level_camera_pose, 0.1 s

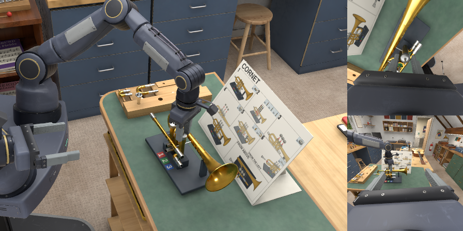R -196 732 735, 90 15 42, 44 -13 -89, 110. L 98 973 1034, 0 100 0, -58 0 -81, 34. Base. Camera 1130, 5 65 75, 100 -7 0
R451683434590515542544487411110 L525743509500600500442500419034 B500500500

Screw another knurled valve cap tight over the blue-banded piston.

L525743509499600500478500402034
